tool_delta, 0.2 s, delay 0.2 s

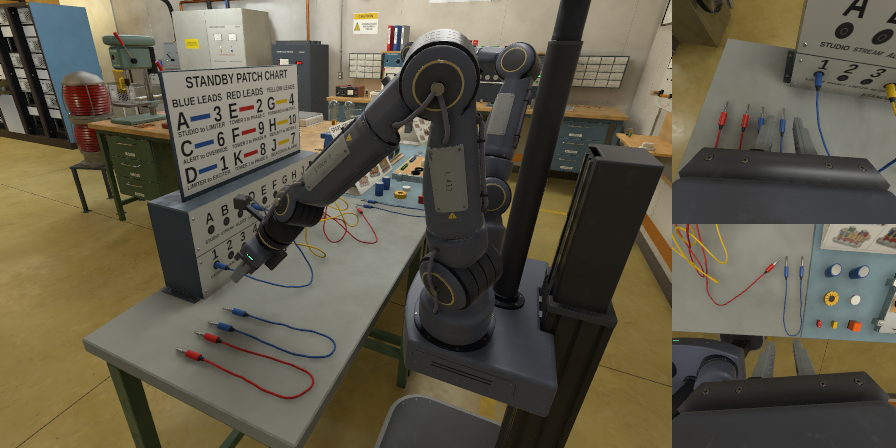R 242 232 1236, 0 100 0, 30 0 95, 25. L -196 422 655, -59 77 24, 37 0 93, 26. Base. Camera 544, 0 43 90, 100 -1 0

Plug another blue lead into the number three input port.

R500501500 L481502536501505500500
